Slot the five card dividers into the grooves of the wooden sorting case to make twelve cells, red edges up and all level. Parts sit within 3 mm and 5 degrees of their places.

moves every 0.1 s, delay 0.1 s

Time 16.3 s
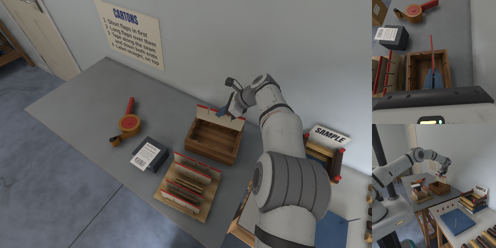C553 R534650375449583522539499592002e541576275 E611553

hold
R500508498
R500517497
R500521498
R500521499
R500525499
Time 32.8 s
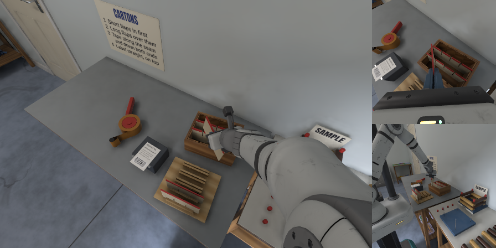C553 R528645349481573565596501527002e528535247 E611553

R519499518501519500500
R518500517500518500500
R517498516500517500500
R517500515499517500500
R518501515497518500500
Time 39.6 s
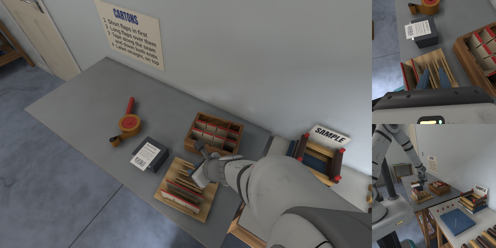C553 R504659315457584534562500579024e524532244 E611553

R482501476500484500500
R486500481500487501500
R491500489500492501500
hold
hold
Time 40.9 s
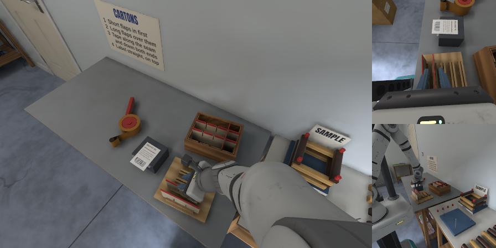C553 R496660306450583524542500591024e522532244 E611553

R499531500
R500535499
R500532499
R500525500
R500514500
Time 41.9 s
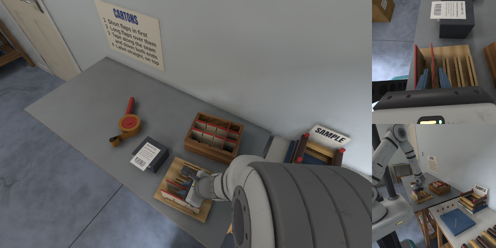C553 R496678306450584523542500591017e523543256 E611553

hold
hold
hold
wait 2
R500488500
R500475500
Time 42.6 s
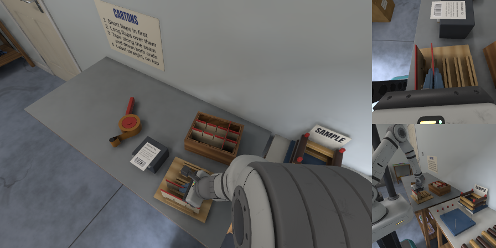C553 R496678305450584523542500591002e523542255 E611553

R500460500
R501450501500501500500
R504446507499505500500
R508451514499510500500
R512465523500514500500
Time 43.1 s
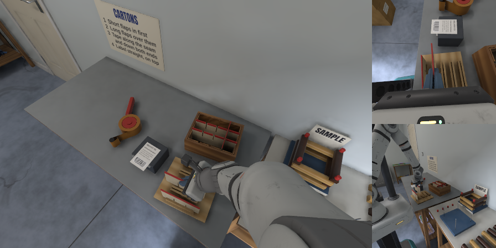C553 R497657307451584525545500589002e522530241 E611553

R515478529501517501500
R516489530502519502500
R516495530503520503500
R515498530503519503500
R516498530503519502500
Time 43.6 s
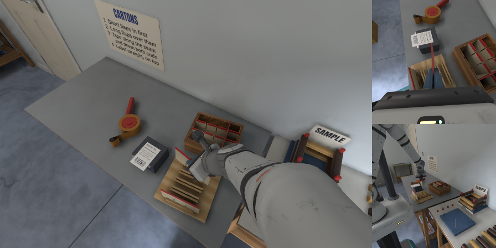C553 R505646322459581542572500569002e523528238 E611553

R516498529503519502500
R516498529504519502500
R517498530504519501500
R517498529503519501500
R517498529503520501500
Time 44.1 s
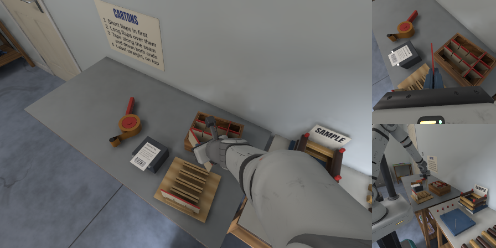C553 R513645336472578557590500544002e523530241 E611553

R517498529503520501500
R518499528502519500500
R518498529502519500500
R518498529501519500500
R518499528499520500500
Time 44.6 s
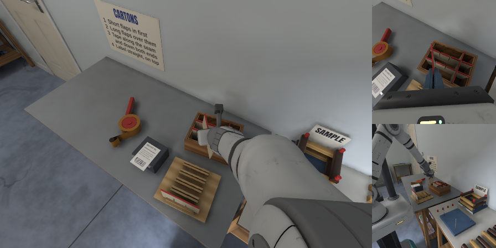C553 R522645351493575566599501510002e522534247 E611553

R518500527498520499500
R518500527496519500500
R518501526494518501500
R515502522493517502500
R511502517494513502500
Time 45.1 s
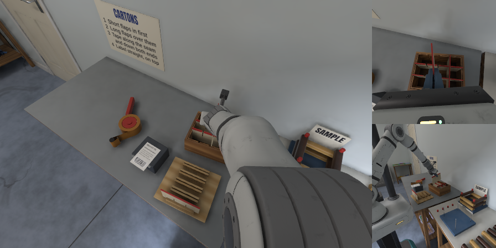C553 R531645365515579560597500476002e520542256 E611553

R507501511495509502500
R504501505497505501500
R502500502
hold
hold
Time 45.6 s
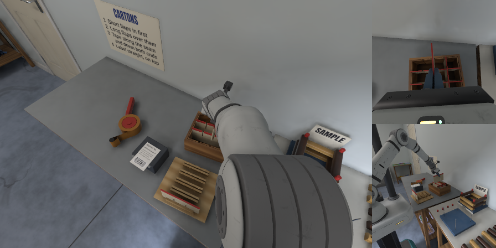C553 R535646370521583551592500462002e520548261 E611553

hold
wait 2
R500508499
R500516499
R500521499
R500520500
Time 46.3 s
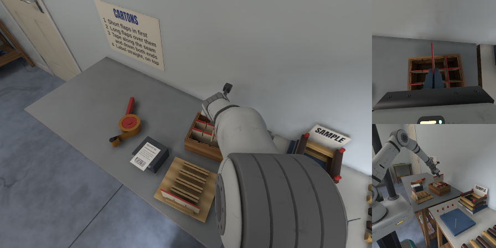C553 R535651370521583551592500462002e520550263 E611553

R500520500
R500521500
R500525500
R500530499
R500533500
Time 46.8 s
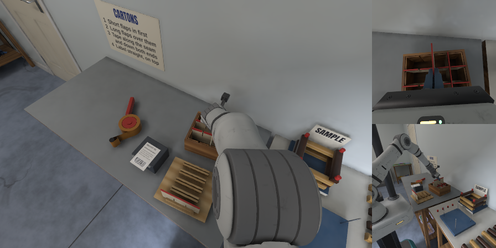C553 R535661370521583551592500462002e520555267 E611553

R500532500
R500525500
R500516499
R500508499
hold
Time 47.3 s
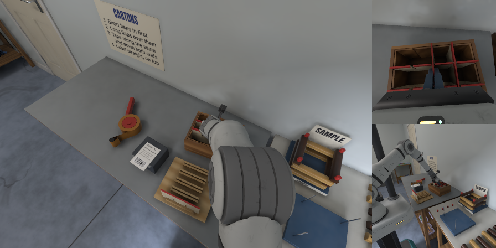C553 R535675370521583551592500462002e520563272 E611553

hold
R500501500500500500512
hold
hold
hold
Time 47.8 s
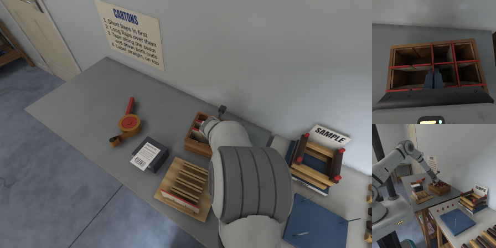C553 R535676370521583551592500462007e520563272 E611553

hold
hold
hold
hold
R500488499500500500510
R500475499
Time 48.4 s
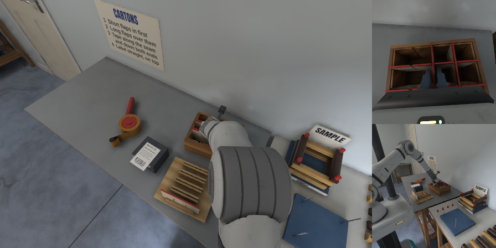C553 R535676370521583551592500462014e520563272 E611553

R497460496501497500500
R494455490502493499500
R489464482503488499500
R484480474503484499500
R482494470503482499500
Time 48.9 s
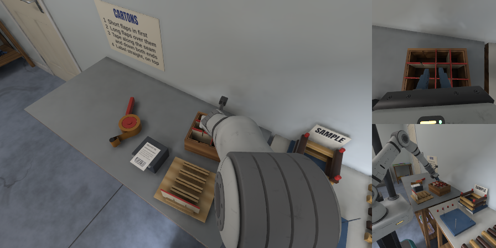C553 R530657363513581557597500477024e520547261 E611553

R481499469502481500500
R480502468500480501500
R480503467500480500500
R480503467499481500500
R481503467498481500500
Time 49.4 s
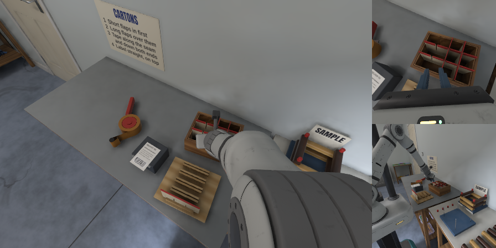C553 R521657349495580560600500509024e521540254 E611553

R481503466498481500500
R481503466498480500500
R481502467498480500500
R481502467497481499500
R481502466497481499500
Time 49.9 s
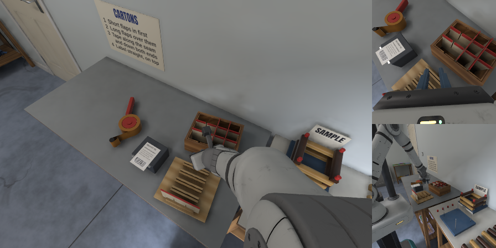C553 R510658330474582551589500545024e522534246 E611553

R481502466498480499500
R482502467498480499500
R482502467498481499500
R482502466498481499500
R482502466499481499500
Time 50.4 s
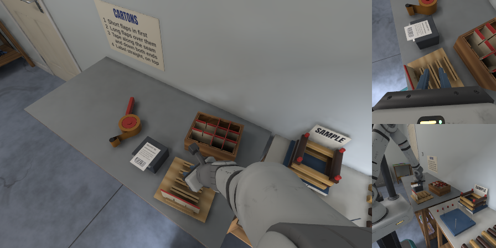C553 R500659312461584537568500573024e521530242 E611553

R483501467499481500500
R483501468499481500500
R486501473500485501500
R490501481500489501500
R495500490500494501500
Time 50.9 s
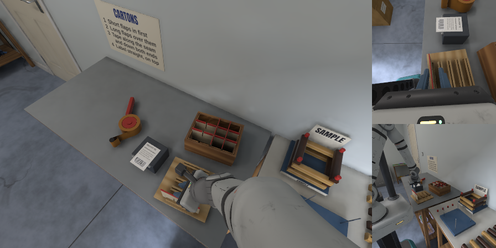C553 R493660297452584524544500590024e520528239 E611553

R498500497
hold
hold
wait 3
R501509500
R501520500
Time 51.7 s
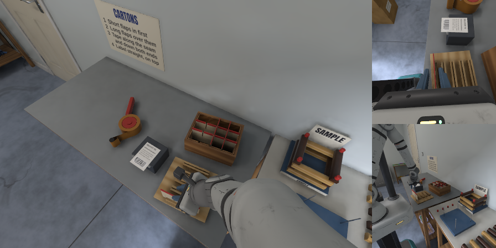C553 R492660297451584523542500591024e520529240 E611553

R500530500
R500534501
R500532500
R500525500
R500514499
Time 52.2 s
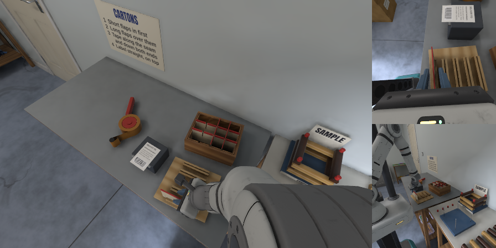C553 R492676297451584523542500591024e520539253 E611553

hold
hold
R500499500500500500476
hold
hold
hold
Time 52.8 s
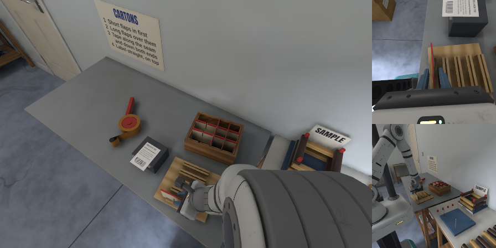C553 R492678297451584523542500591024e520540254 E611553

hold
hold
hold
hold
hold
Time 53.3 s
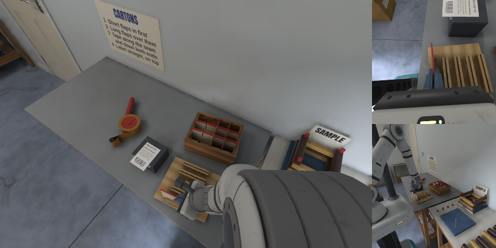C553 R492678297451584523542500591002e520540254 E611553

hold
R500489500
R500476500
R501460500
R501450501
R505446507500504500500
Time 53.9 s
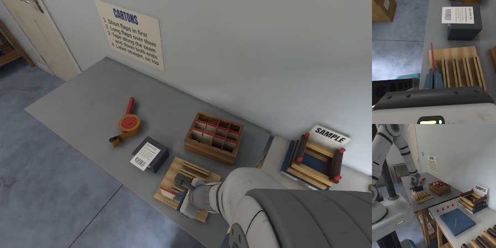C553 R492666297451584523542500591002e520530241 E611553

R510450515500509499500
R516464523500514500500
R520479529500518501500
R522490532501520502500
R521495532502519502500
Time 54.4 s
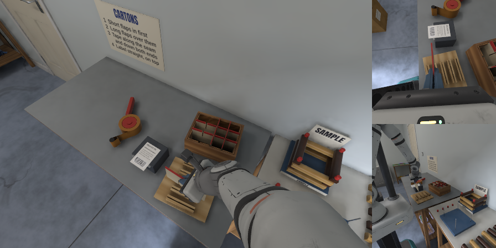C553 R498647305456584531558500581002e521524231 E611553

R521498531502519502500
R522499532503520502500
R522499531503519502500
R522498531503519501500
R522498530503519501500
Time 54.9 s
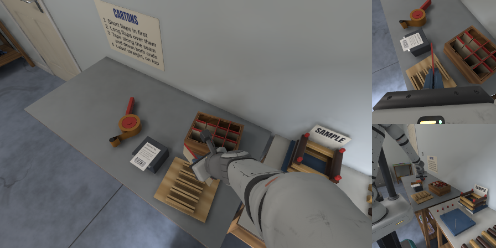C553 R510646322467581548583500556002e523526235 E611553

R522498531503519501500
R523498530503519501500
R523499530503519500500
R523498530503520500500
R523498530502520500500
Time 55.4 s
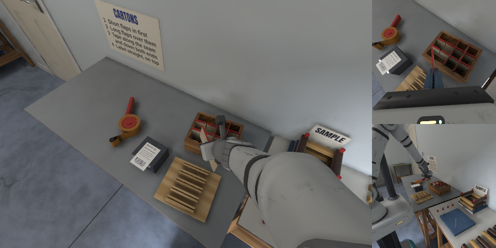C553 R523645339486578562598500522002e524531242 E611553

R524498530502519500500
R524498530501519500500
R524499530500519500500
R523499530499519499500
R523499529497519500500
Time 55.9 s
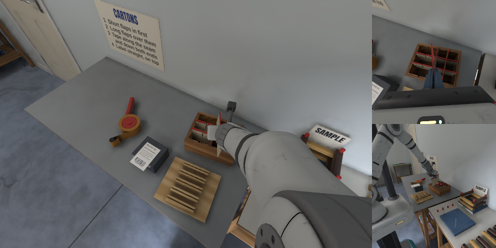C553 R535645355508576564599500487002e524537251 E611553

R523500528496519501500
R522501526495519502500
R521502524494518502500
R516501519495514502500
R511501512496509502500
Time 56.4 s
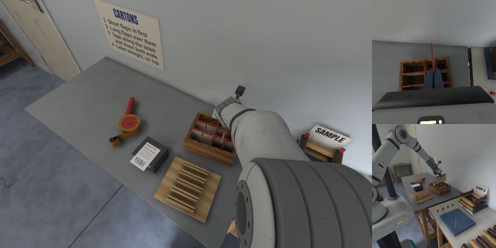C553 R546646368526582551589500455002e525548261 E611553

R505500506498505501500
hold
R499500500500500500500
hold
hold
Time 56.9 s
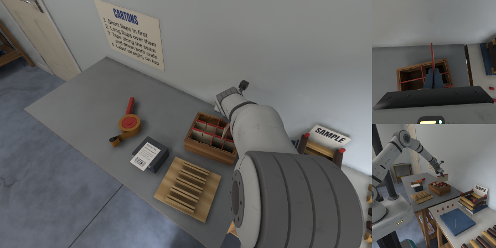C553 R548646371527584547586500450002e525550263 E611553

B500500501
B500500511
B500500528
R499500500 B500500547
B501500556
B502499552
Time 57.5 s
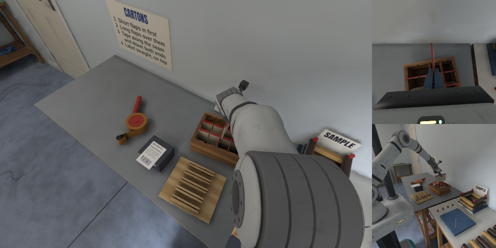C553 R548646371527584547586500450002e525550263 E611553

R500500500 B502498537
hold
R501499500
R502500500
hold
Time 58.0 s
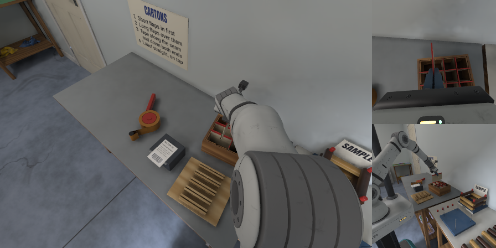C553 R548646370527584547586500450002e525550263 E611553

hold
hold
hold
B500500500
hold
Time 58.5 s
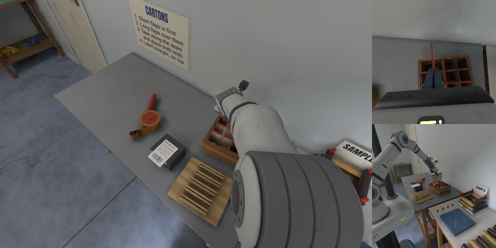C553 R548646370527584547586500450002e525550263 E611553

hold
hold
hold
hold
R494505499
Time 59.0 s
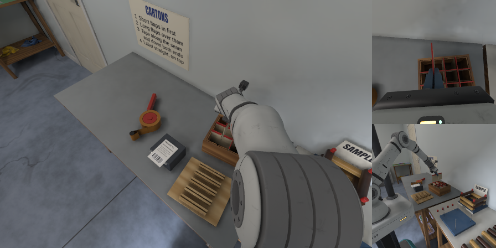C553 R548646371527584547586500450002e525550263 E611553

R489510499
R490515499
R496517499
R500519499
R500518500
